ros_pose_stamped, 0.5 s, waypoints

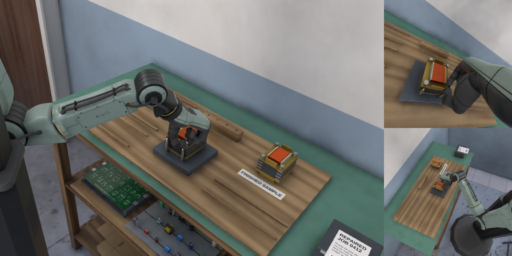R 152 -491 88, 1 -1 -100, 31 -95 1, 0, tips 22 43 128, 24 68 131, 8 54 76, -13 52 67. Base. Camera -633 -324 744, 79 -18 -59, -16 -98 9
pose: {position: {x: 0.1515, y: -0.4909, z: 0.0881}, orientation: {x: 0.988, y: 0.157, z: 0.003, w: 0.003}}
gripper: {position: 0.0000}
thumb: {thumb_x: 0.0219, thumb_y: 0.0427, thumb_z: 0.1285}
index: {index_x: 0.0243, index_y: 0.0677, index_z: 0.1313}
middle: {middle_x: 0.0082, middle_y: 0.0540, middle_z: 0.0758}
ring: {ring_x: -0.0133, ring_y: 0.0520, ring_z: 0.0675}
base: {forward: 0.0000, left: 0.0000, turn_left: 0.000}

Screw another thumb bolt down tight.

pose: {position: {x: 0.1495, y: -0.4909, z: 0.0880}, orientation: {x: 0.988, y: 0.156, z: 0.003, w: 0.002}}
thumb: {thumb_x: 0.0345, thumb_y: 0.0562, thumb_z: 0.1214}
index: {index_x: 0.0281, index_y: 0.0524, index_z: 0.1213}
middle: {middle_x: 0.0082, middle_y: 0.0541, middle_z: 0.0757}
ring: {ring_x: -0.0133, ring_y: 0.0521, ring_z: 0.0675}
base: {forward: -0.0001, left: 0.0000, turn_left: -0.001}
